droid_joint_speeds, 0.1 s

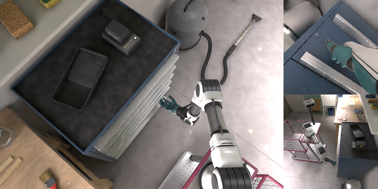R joints 49 102 2 91 134 76 -12, 743 -380 207, 96 0 26, 26 0 -96, 0, tips 64 95 79, 23 80 105, 4 84 112, -14 78 106. Camera 543 66 1673, 21 -24 -95, -78 -63 -1

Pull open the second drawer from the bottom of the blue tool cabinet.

[-0.10, -0.08, 0.08, -0.04, 0.09, -0.13, 0.04, 1.00, 0.000, 0.000, 0.000, 0.000, 0.000, 0.000, 0.000, 0.000, 0.000, 0.000, 0.000, 0.000]
